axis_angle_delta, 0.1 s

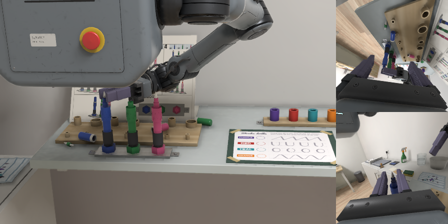R 364 66 177, -72 69 -4, 69 73 1, 27. L 456 215 200, -26 -55 -79, 90 -43 0, 94. Base. Camera -1018 -364 621, 93 17 -33, 17 -98 -4

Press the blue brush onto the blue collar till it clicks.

right position: -0.2 0.2 1.0; rotation: -0.54 0.84 -0.04 0.5
left position: 0.0 0.0 0.0
base: 0.0 0.0 0.0
